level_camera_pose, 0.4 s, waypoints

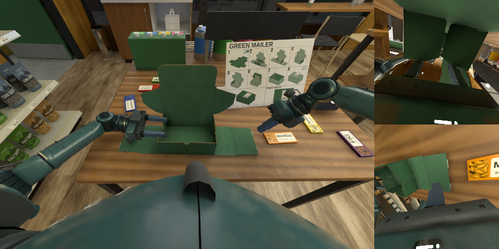R 282 428 337, -51 86 2, 86 51 -1, 0. L -94 428 347, 99 11 -3, 3 -1 100, 60. Base. Head 3 50. Camera 515, 0 77 64, 100 0 0
R571607334449586502586551499000 L476607337599511497503499600060 B500500500 E500500

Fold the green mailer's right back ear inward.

R577623335444583501583556499000 L475611337599513497503500600061
